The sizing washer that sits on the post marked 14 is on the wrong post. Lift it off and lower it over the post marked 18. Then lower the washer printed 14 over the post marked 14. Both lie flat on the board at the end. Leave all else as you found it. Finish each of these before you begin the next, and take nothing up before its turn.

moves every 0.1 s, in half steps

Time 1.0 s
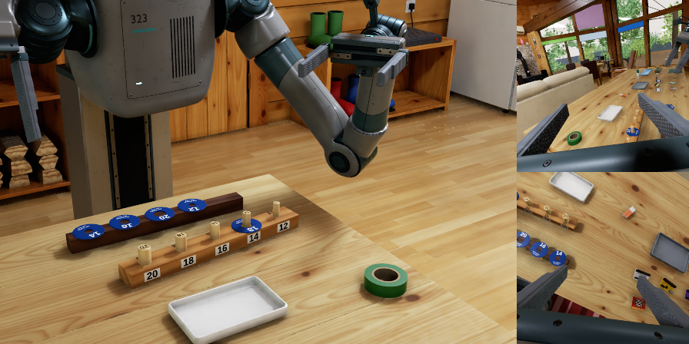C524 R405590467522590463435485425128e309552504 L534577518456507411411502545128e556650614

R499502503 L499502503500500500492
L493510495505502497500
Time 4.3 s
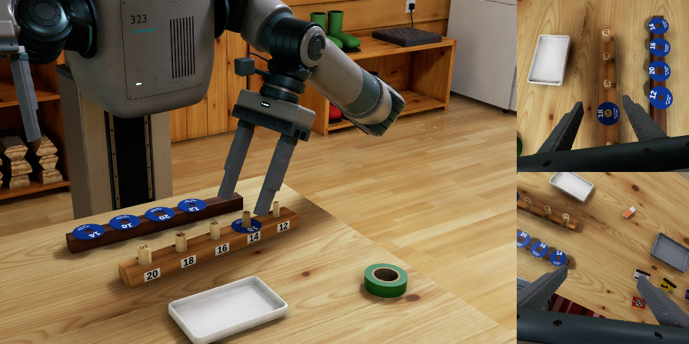C524 R405590467522590463435485425128e310552504 L493621484468590469430500572072e557606564

L507532519
L508550526
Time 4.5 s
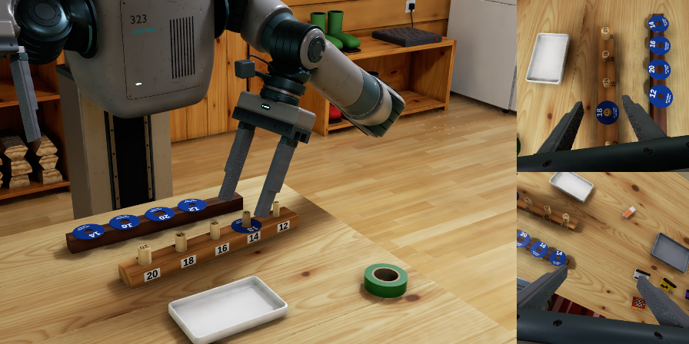C524 R405590467522590463435485425128e310552504 L494623485468590469430500572072e558607565

L508558521
L505556516
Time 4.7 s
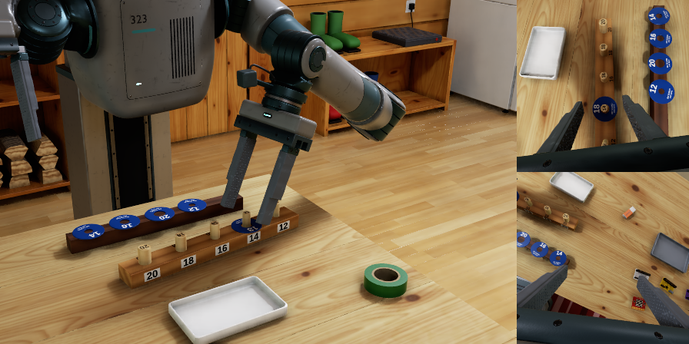C524 R405590467522590463435485425128e310552504 L494628486468590469430500572072e559611568

L502548508
L500528504
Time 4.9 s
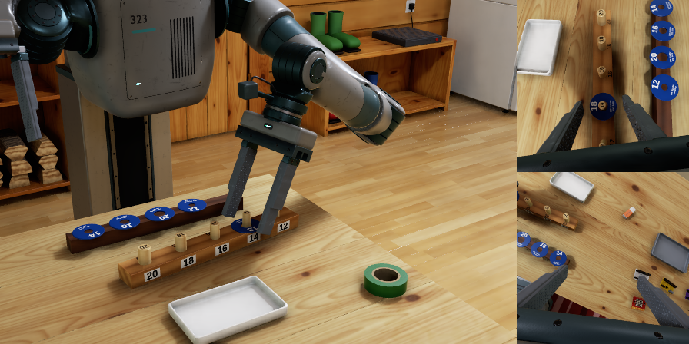C524 R405590467522590463435485425128e310552504 L495632487468590469430500572072e559613570

hold
hold
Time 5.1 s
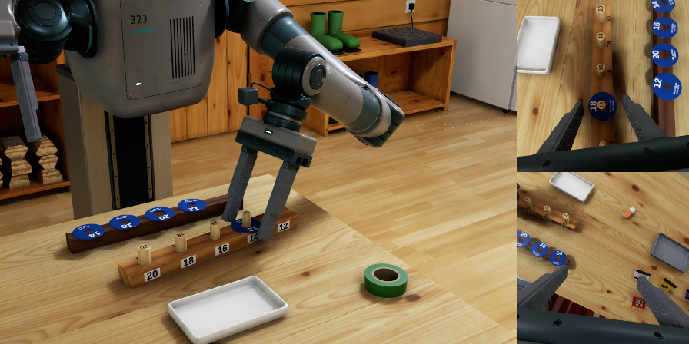C524 R405590467522590463435485425128e310552504 L495634487468590469430500572072e559614570

L501502502500500500469
hold
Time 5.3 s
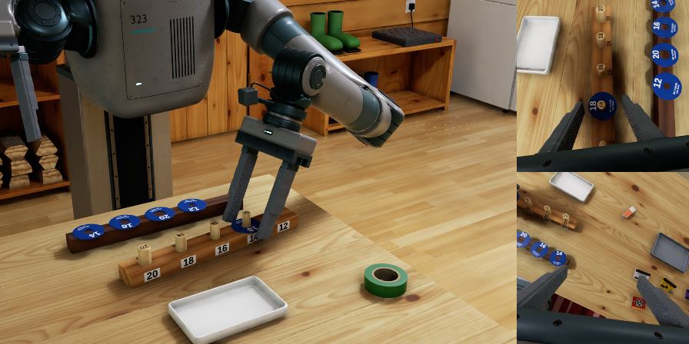C524 R405590467522590463435485425128e310552504 L495634487468590469430500572054e559614570

hold
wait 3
L499490503500500500490
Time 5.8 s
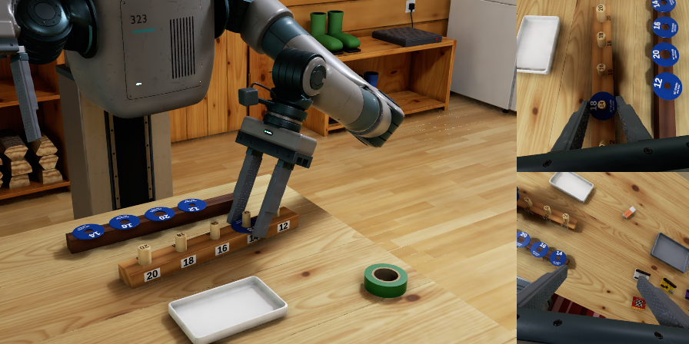C524 R405590467522590463435485425128e310552504 L495634487468590469430500572048e559614570

L499476503
L499460503
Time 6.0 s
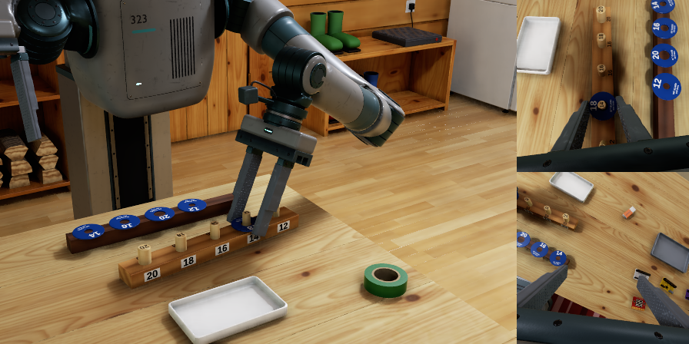C524 R405590467522590463435485425128e310552504 L495633487468590469430500572048e559613570

L498450501
L483448491498498501500
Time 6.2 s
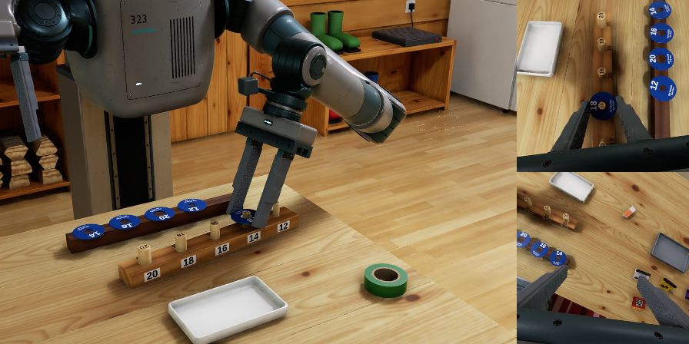C524 R405590467522590463435485425128e310552504 L495629487468590469430500572048e559611568

L464454474
L437470455500498500500e445470437
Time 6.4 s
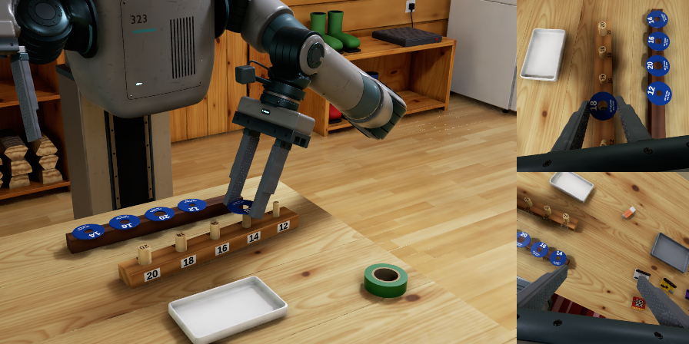C524 R405590467522590463435485425128e310552504 L492624486468589469430500571048e558608565

L418484439500496500500
L404494431
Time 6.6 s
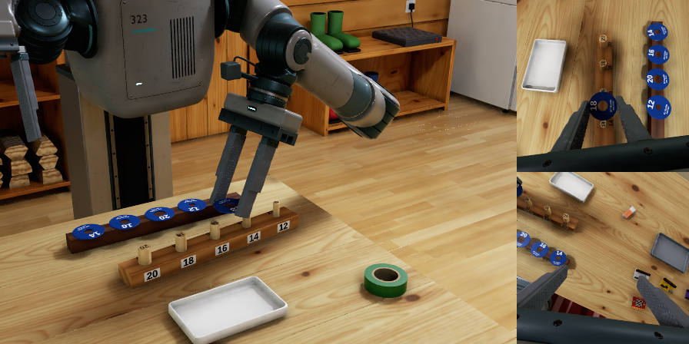C524 R405590467521590463435484425128e310552504 L486622481468590469430499571048e552606560

L406498430497496499500
L420508442497496499500
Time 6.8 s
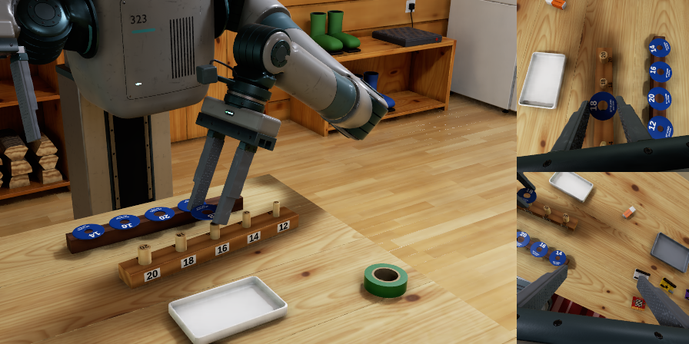C524 R405590467521590463435484425128e310552504 L478622474469590469429499570048e545604554

L443518457
L467526475
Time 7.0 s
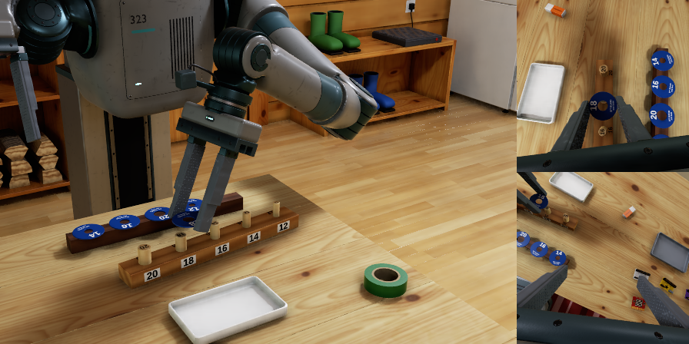C524 R405590467522590463435485425128e310552503 L472623470469590468428500569048e540603550

L485526490
L495520499
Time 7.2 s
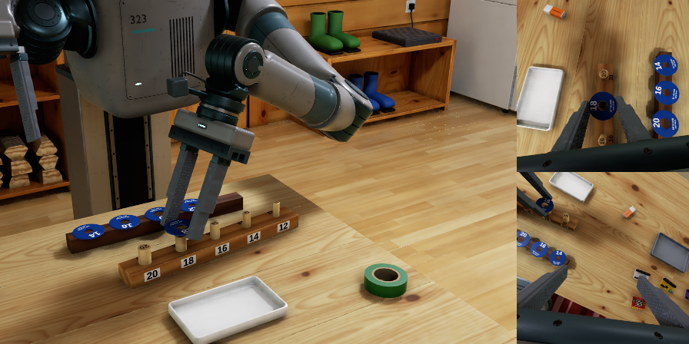C524 R405590467522590463435485425128e310552503 L470625468470590468428500569048e539604550

hold
hold
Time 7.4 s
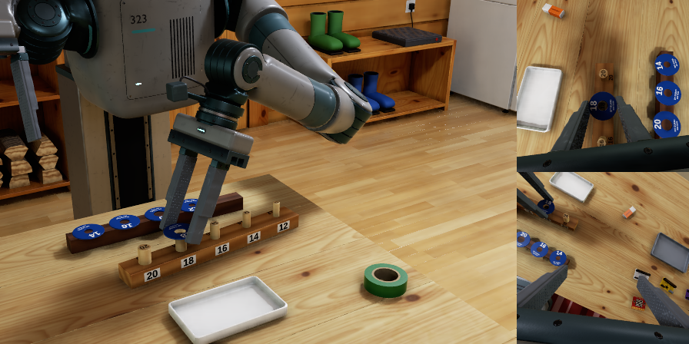C524 R405590467522590463435485425128e310552503 L470627468469590468428500569048e539605550

hold
L502504503
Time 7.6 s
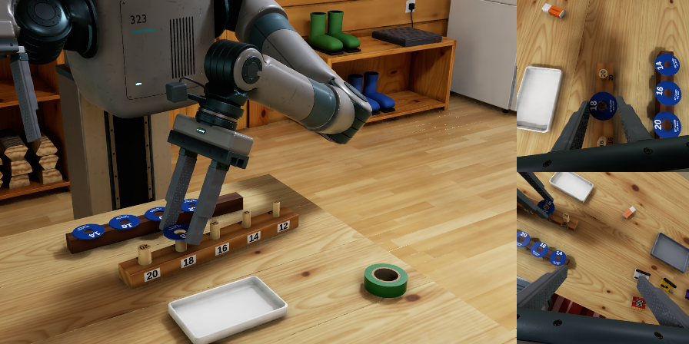C524 R405590467522590463435485425128e310552504 L470627468469590468428500569048e539605550

L502506503
L501508502
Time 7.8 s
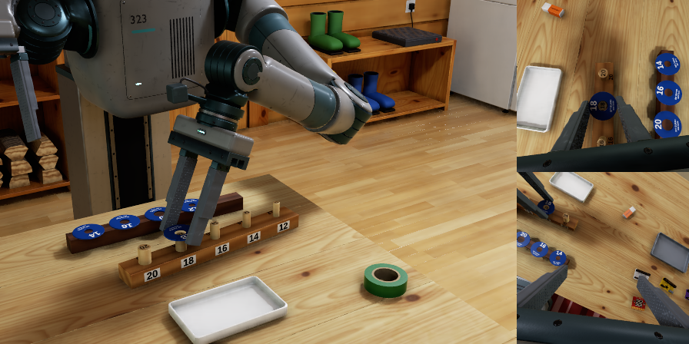C524 R405590467522590463435485425128e310552504 L470627468469590468428500569048e539605550

L501510502
L501516502
